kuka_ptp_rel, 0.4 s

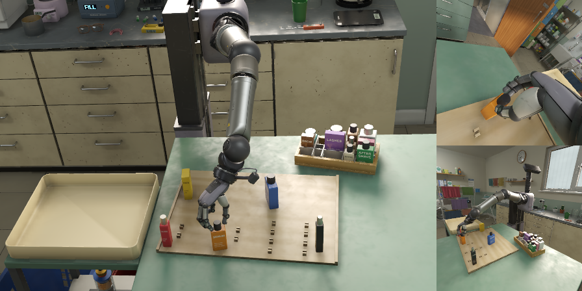R joints 140 64 -70 56 -18 -32 91, 74 -784 94, 12 -21 -97, -86 -52 0, 27, tips 13 19 104, 20 59 105, 5 60 105, -8 34 55. Torso joints 815. Base. Camera 268 -1876 1102, -13 81 -57, 99 10 -8

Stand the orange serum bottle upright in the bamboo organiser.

PTP_REL {A1 0.11, A2 0.05, A3 -0.12, A4 0.02, A5 0.03, A6 0.05, A7 -0.08}
SET_thumb({thumb_x -0.4, thumb_y -5.2, thumb_z 0.6})
SET_index({index_x 0.5, index_y 2.5, index_z 0.5})
SET_middle({middle_x 0.0, middle_y 2.7, middle_z 0.5})
SET_ring({ring_x -0.3, ring_y 0.0, ring_z 1.6})
